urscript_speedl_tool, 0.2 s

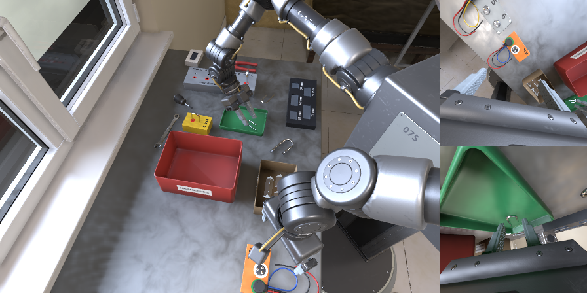R 82 818 676, 48 74 -47, 70 0 72, 36. L 109 588 155, 0 100 0, -45 0 90, 110. Camera 846, -3 83 56, 100 4 0

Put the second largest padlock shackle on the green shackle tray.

speedl(in_tool([-0.068, 0.030, -0.137, -0.14, 0.04, -0.16]), a=5) # right
rq_move(109) # right
speedl(in_tool([0.000, 0.000, 0.000, 0.00, 0.00, 0.00]), a=5) # left
rq_move(0) # left
